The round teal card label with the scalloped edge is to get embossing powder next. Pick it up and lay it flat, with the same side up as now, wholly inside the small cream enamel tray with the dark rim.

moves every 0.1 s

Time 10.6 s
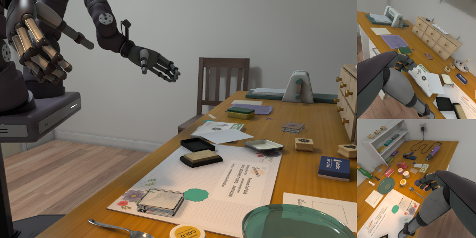C514 R453508395573568513492526404114t515476637i521609641m504609641r487610636l472611618e372423482 L484529517547553429422487439114t515524637i521391641m504391641r487390636l472389618e394426572

R499499500 L499499500
Rt508505502i500504499m500501500
Rt538528503i502518494m500509500r500505499l500501500
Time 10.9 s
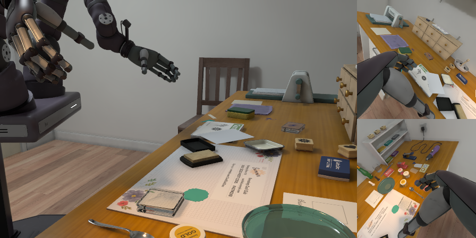C514 R453508395573568513492526404114t515476637i521609641m504609641r487610636l472611618e372423482 L484529517547553429422487439114t515524637i521391641m504391641r487390636l472389618e394426572

R499499501t565565490i503529487m500533495r498518496l497506496
Rt559595465i505539476m500541490r497533489l494513491
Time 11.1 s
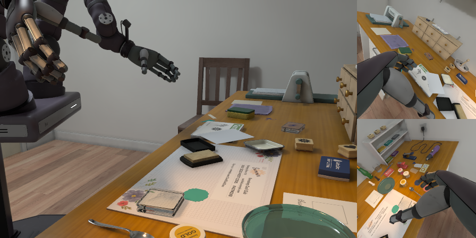C514 R453508395573568513492526404105t559506639i523628634m504625640r487618635l471611618e372423482 L484529517547553430422487439114t515524637i521391641m504391641r487390636l472389618e394426572

Rt514604448i503525483m500544478r495539480l490521483
Rt481575458i502512489m500525483l490521481 L499500501
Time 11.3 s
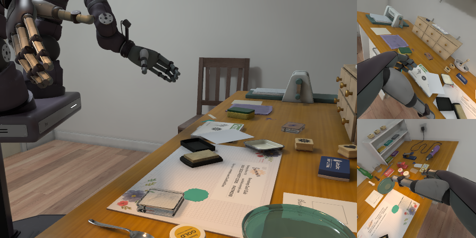C514 R453508395573568513492526404074t591560616i525649621m504650633r485639628l468618614e372423483 L484529517547553429422487439114t515524637i521391641m504391641r487390636l472389618e394426572

Rt474537480i501505494m500510491r498512490l494509491
Rt484511496i499498501m500498501r499505495l497503496
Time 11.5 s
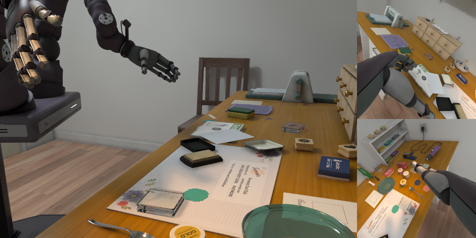C514 R453508395573568513492526404033t570613585i526655615m504667620r482657615l460632602e372423483 L484529517547553429422487439114t515524637i521391641m504391641r487390636l472389618e394426572

Rt495493507i492473520m500466521r500490509l499499501
Rt493475513i489426533m500409519r503436526l502472515
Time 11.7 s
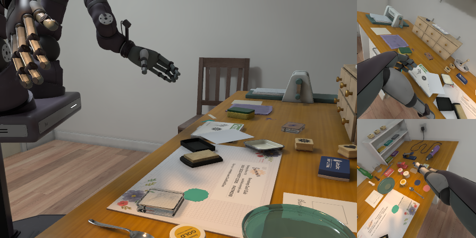C514 R453508395573568513492526404028t565615585i525652617m504663623r482658613l460629604e372423483 L484529517547553429422487439114t515524637i521391641m504391641r487390636l472389618e394426572

Rt481459512i492412523m502381471r508386497l510422507
Rt466450499i498425504m503415439r508397446l516408468
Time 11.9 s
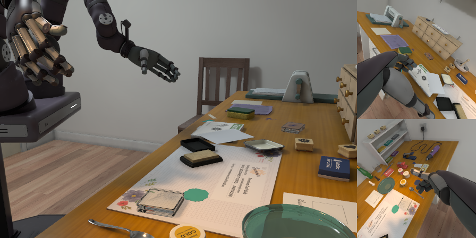C514 R453508395573568513492526404000t562599598i516602645m503593643r484611638l461609617e372423483 L484529517547553429422487439114t515524637i521391641m504391641r487390636l472389618e394426572

Rt465448493i501461496m503468447r504448438l514441446
Rt468448489i502479497l507483459
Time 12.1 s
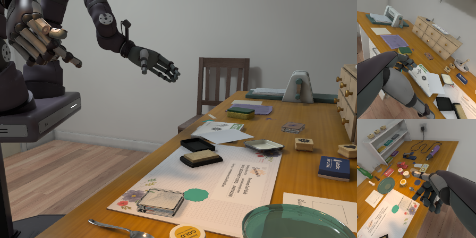C514 R453508395573568513492526404000t556599602i514561646m506536586r490532582l476532580e372423483 L484529517547553429422487439114t515524637i521391641m504391641r487390636l472389618e394426572

Rt469449488i501487498m500499494r501499492
Rt468447486m500500498r500501494l501501494
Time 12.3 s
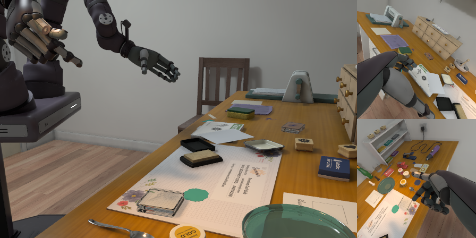C514 R453508395573568513492526404000t556599602i513560646m507535581r491531575l478530566e372423483 L484529517547553429422487439114t515524637i521391641m504391641r487390636l472389618e394426572

R500500500499499500500t469448487i501489499l500501496
R503502500498497500500t485443482
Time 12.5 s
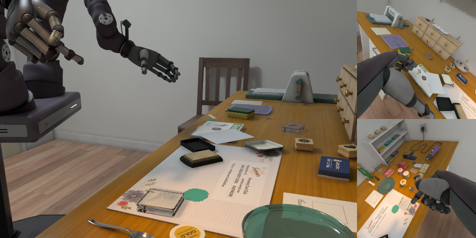C514 R453508395573568513492526404000t541604598i514551644m507535580r491532572l478531564e372423482 L484529517547553429422487439114t515524637i521391641m504391641r487390636l472389618e394426572

R507505500496493501500t486460498i500499501
R511509499493489502500t496492497
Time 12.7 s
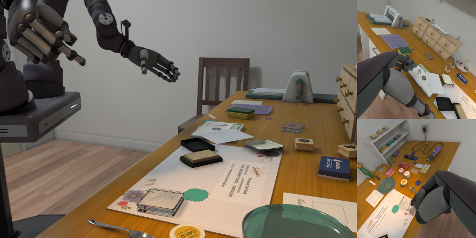C514 R454509395572568513494525403000t526551589i514549645m507535580r491532570l478531563e371423480 L484529517547553429422487439114t515524637i521391641m504391641r487390636l472389618e394426572

R516512499490485502500t497495498
R520515498488482502500t497497499i501497499
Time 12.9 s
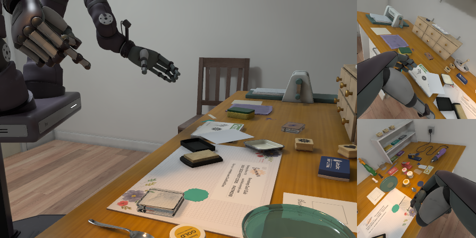C514 R456511395570569515500521402000t524548588i514549646m507535580r491532570l478531563e370422475 L484529517547553429422487439114t515524637i521391641m504391641r487390636l472389618e394426572

R523518499487481502500t498498499i501497499
R526520498487481502500t499499499i501497499
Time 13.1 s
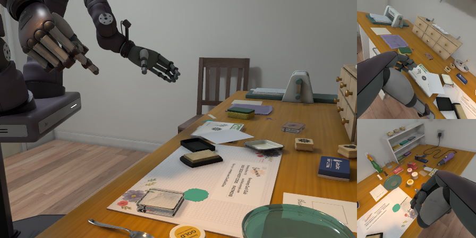C514 R460514394567572518514512402000t522546589i515547645m507535580r491532570l478531563e369422467 L484529517547553429422487439114t515524637i521391641m504391641r487390636l472389618e394426572

R528523499486481501500i500499500
R530524499485481501500
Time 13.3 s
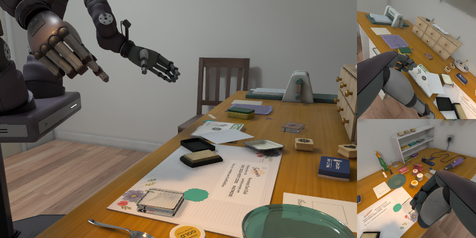C514 R465518394564574520525505403000t522546589i516546645m507535580r491532570l478531563e369422458 L484529517547553429422487439114t515524637i521391641m504391641r487390636l472389618e394426572

R530526500485481500500i499502500
R530526499484482500500t500500499i500500499
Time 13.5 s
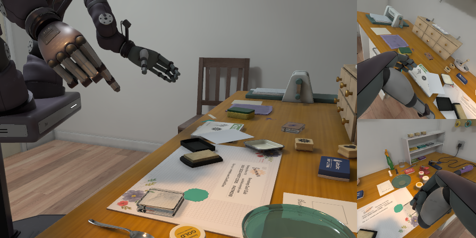C514 R470523394561577520535497407000t522546589i515546645m507535580r491532570l478531563e371424449 L484529517547553429422487439114t515524637i521391641m504391641r487390636l472389618e394426572

R531527500484483499500i500499499
R531528500483484499500t500500499i500500501
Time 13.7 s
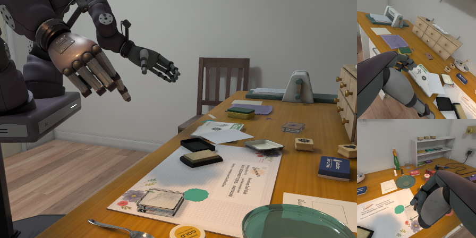C514 R475527394559578519545488412000t522546589i515546644m507535580r491532570l478531563e373426441 L484529517547553429422487439114t515524637i521391641m504391641r487390636l472389618e394426572

R530529500482484498500t500500499i500501501
R529530499481485498500t500500499i500499500
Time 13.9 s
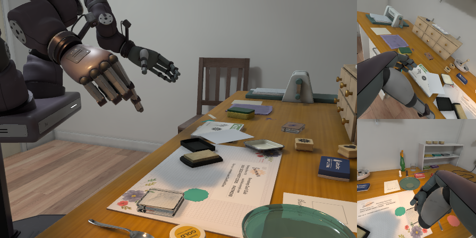C514 R480533394558580517553479418000t522546589i515547645m507535580r491532570l478531563e376430432 L484529517547553430422487439114t515524637i521391641m504391641r487390636l472389618e394426572

R528531500480486498500i500500499
R528531500480487498500i500499499
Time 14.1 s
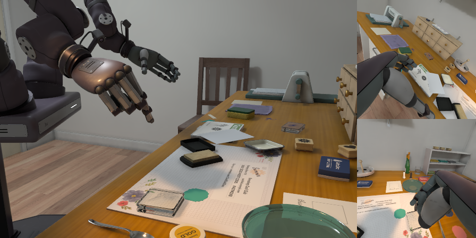C514 R485538393557581513560470426000t522546589i515545644m507535580r491532570l478531563e380434424 L484529517547553430422487439114t515524637i521391641m504391641r487390636l472389618e394426572

R527532500479488497500i500501500
R526533500479489497500
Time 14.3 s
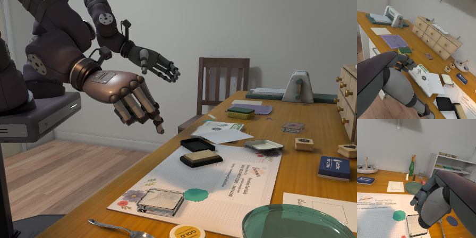C514 R489542393557582509564463432000t522546589i515545644m507535580r491532570l478531563e384440417 L484529517547553430422487439114t515524637i521391641m504391641r487390636l472389618e394426572

R524533500479489497500
R522532500478490497500
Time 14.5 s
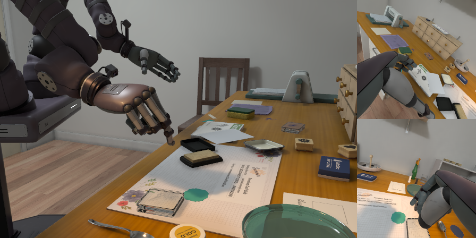C514 R494548392558581503567454442000t522546589i515546644m507535580r491532570l478531563e389446411 L484529517547553430422487439114t515524637i521391641m504391641r487390636l472389618e394426572

R519531500478491497500 L499499501
R516529501479492497500e521537475
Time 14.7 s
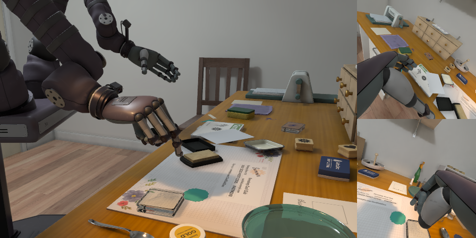C514 R497553392559580496570446452000t522546589i515546644m507535580r491532570l478531563e393452406 L484529517547553430422487439114t515524637i521391641m504391641r487390636l472389618e394426572

R513526501481493498500
R510522500483495498500
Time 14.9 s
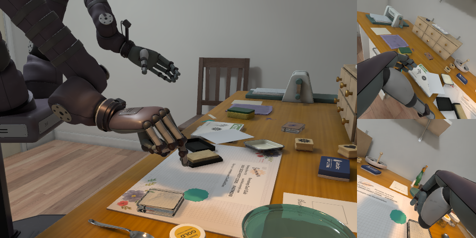C514 R501560391561578488571439465000t522546589i515546644m507535580r491532570l478531563e396458403 L484529517547554430422487439114t515524637i521391641m504391641r487390636l472389618e394426572

R507516500486496498500
R504512501490497498500
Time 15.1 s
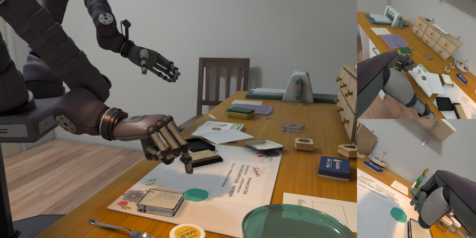C514 R502562391562577483571436471000t522546589i515546644m507535580r491532570l478531563e398462401 L484529517547553430422487439114t515524637i521391641m504391641r487390636l472389618e394426572

hold
R500503501
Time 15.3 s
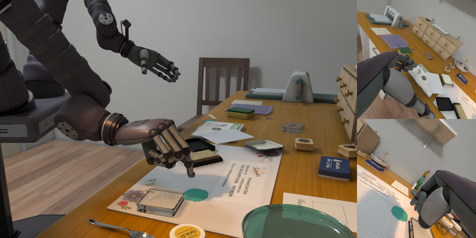C514 R503564391563575480571434476000t522546589i515546644m507535580r491532570l478531563e400464400 L484529517547553430422487439114t515524637i521391641m504391641r487390636l472389618e394426572

R500500500499500500500 L499499501
hold
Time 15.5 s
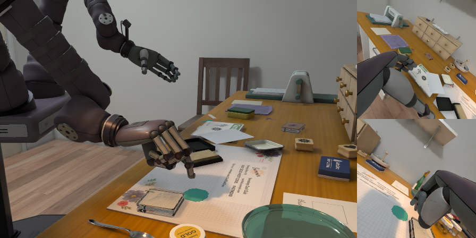C514 R503565391564575480571433477000t522546589i515546644m507535580r491532570l478531563e400464399 L484529517547553430422487439114t515524637i521391641m504391641r487390636l472389618e394426572

hold
R499498501
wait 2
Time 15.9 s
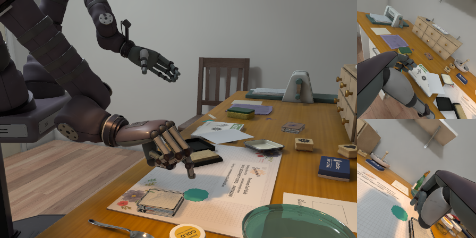C514 R503565391563575479571433477000t522546589i515546644m507535580r491532570l478531563e400464400 L484529517547553430422487439114t515524637i521391641m504391641r487390636l472389618e394426572

R499498502
R498497502
hold
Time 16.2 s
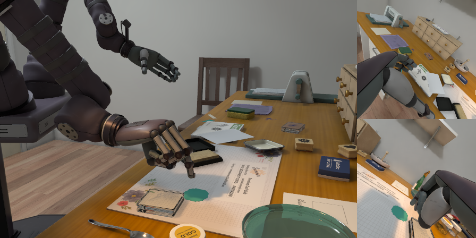C514 R503564391563575479571433477000t522546589i515546644m507535580r491532570l478531563e400464400 L484529517547553430422487439114t515524637i521391641m504391641r487390636l472389618e394426572

hold
hold
R503503501499500498500
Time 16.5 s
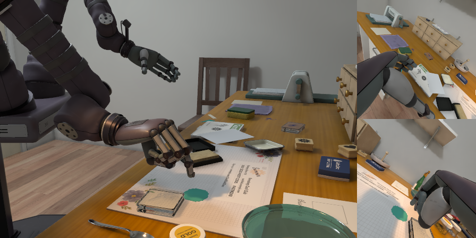C514 R503564391563575479571433477000t522546589i515546644m507535580r491532570l478531563e400463400 L484529517547553430422487439114t515524637i521391641m504391641r487390636l472389618e394426572

R507508500499500496500
R510515500498500494500
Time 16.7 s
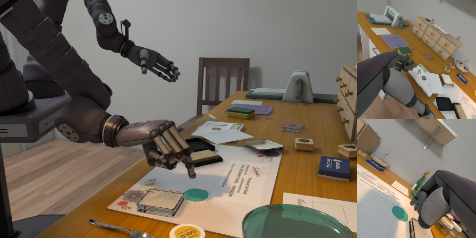C514 R504565391564573479570432477000t522546589i515546644m507535580r491532570l478531563e401465399 L484529517547553430422487439114t515524637i521391641m504391641r487390636l472389618e394426572

R512518499498500494500
R510520500498500494500
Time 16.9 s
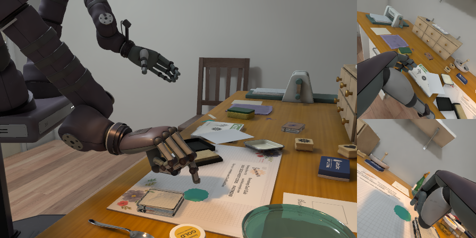C514 R506568391567571478567429478000t522546589i515546644m507535580r491532570l478531563e403470397 L484529517547554430422487439114t515524637i521391641m504391641r487390636l472389618e394426572

R508519500498500495500
R504515501499500496500
